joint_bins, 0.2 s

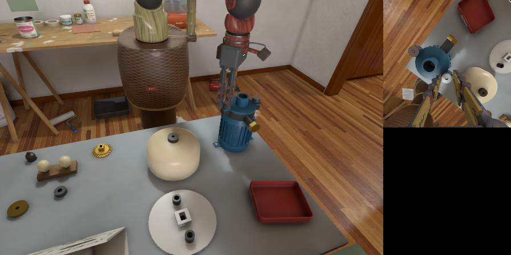R joints -29 16 36 80 0 48 149, 557 290 205, -1 0 -100, 86 -51 -1, 33. Torso joints 257. Base. Camera 1147 142 583, -76 5 -64, 4 100 3

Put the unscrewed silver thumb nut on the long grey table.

128 128 128 128 128 129 120 43 128 128 128 128
